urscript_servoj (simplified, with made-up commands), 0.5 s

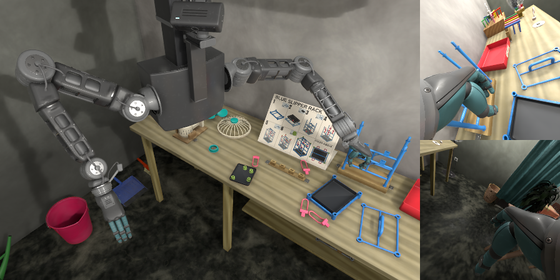R joints 20 134 -67 143 0 -12 106, 288 -445 250, 0 0 -100, 100 0 0, 96, tips 15 -12 123, 21 106 124, 4 106 125, -13 107 122. L joints 60 79 -83 91 45 -53 79, 530 580 161, 1 -2 -100, -70 -71 0, 28, tips 15 -24 124, 24 -68 125, 6 -67 125, -10 -40 66. Torso joints 461. Base. Camera 945 -468 1078, -66 40 -63, 54 84 -3
right: servoj([0.3465, 2.3388, -1.1661, 2.5043, -0.0037, -0.2072, 1.8514])
right: rq_move(0)
right: set_thumb([0.015, -0.012, 0.123])
right: set_index([0.021, 0.106, 0.124])
right: set_middle([0.004, 0.106, 0.125])
right: set_ring([-0.013, 0.107, 0.122])
left: servoj([1.0508, 1.3800, -1.4516, 1.5874, 0.7803, -0.9172, 1.3754])
left: rq_move(180)
left: set_thumb([0.015, -0.024, 0.124])
left: set_index([0.024, -0.068, 0.125])
left: set_middle([0.006, -0.067, 0.125])
left: set_ring([-0.010, -0.040, 0.066])
set_torso([0.461])
set_base([0.000, 0.000, 0.0000])

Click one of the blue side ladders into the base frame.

right: servoj([0.3469, 2.3358, -1.1689, 2.5034, -0.0055, -0.2092, 1.8505])
left: servoj([1.1361, 1.3407, -1.4548, 1.4722, 0.8122, -1.1531, 1.5670])
left: rq_move(186)
left: set_thumb([0.015, -0.026, 0.124])
left: set_ring([-0.010, -0.040, 0.067])
set_torso([0.462])
set_base([0.000, 0.000, 0.0001])
